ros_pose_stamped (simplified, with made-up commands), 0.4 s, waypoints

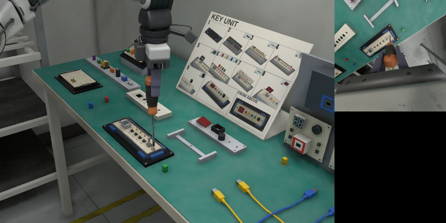R 565 -259 204, -2 0 -100, -37 -93 1, 31. Base. Camera 101 -936 602, 52 70 -49, 81 -59 2
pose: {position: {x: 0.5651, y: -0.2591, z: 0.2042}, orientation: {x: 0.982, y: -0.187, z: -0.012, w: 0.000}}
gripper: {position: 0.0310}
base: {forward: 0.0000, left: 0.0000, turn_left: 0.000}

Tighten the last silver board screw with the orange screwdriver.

pose: {position: {x: 0.5655, y: -0.2590, z: 0.2037}, orientation: {x: 0.965, y: 0.262, z: -0.015, w: 0.003}}
gripper: {position: 0.0217}
base: {forward: -0.0001, left: 0.0000, turn_left: 0.000}
